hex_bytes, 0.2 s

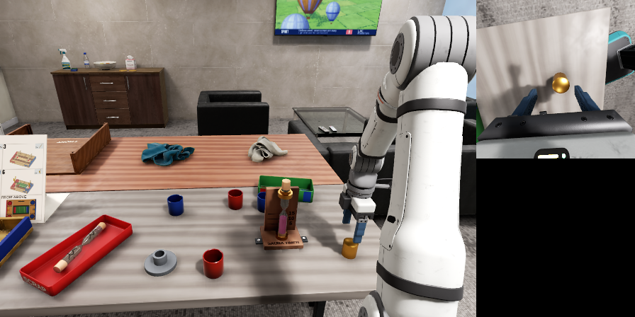R 329 537 687, 0 100 1, 2 1 -100, 75. Camera 620, 0 42 91, 100 -1 0

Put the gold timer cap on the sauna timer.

81387480E800800800521
